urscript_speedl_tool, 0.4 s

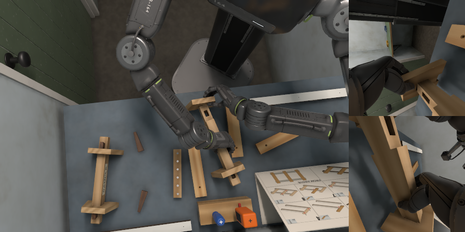R 167 968 24, 19 84 -50, 89 7 45, 24, tips 13 18 104, 18 56 105, 4 55 105, -11 53 102, -23 52 91. L 123 926 195, -71 70 -10, 6 -8 -99, 12, tips 12 -24 104, 17 -50 105, 2 -48 105, -10 -47 102, -24 -45 92. Base. Camera 1062, 0 99 15, 100 0 0

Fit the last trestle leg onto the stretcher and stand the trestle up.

speedl(in_tool([0.000, 0.000, 0.000, 0.00, 0.00, 0.00]), a=5) # right
rq_move(227) # right
set_thumb([0.000, 0.000, 0.000]) # right
set_index([0.000, 0.000, 0.000]) # right
set_middle([0.000, 0.000, 0.000]) # right
set_ring([0.000, 0.000, 0.000]) # right
set_little([0.000, 0.000, 0.000]) # right
speedl(in_tool([0.002, 0.003, -0.003, -0.28, 0.02, -0.27]), a=5) # left
rq_move(255) # left
set_thumb([0.000, 0.000, 0.000]) # left
set_index([0.000, 0.000, 0.000]) # left
set_middle([0.000, 0.000, 0.000]) # left
set_ring([0.000, 0.000, 0.000]) # left
set_little([0.000, 0.000, 0.000]) # left
set_base([0.000, 0.000, 0.000])
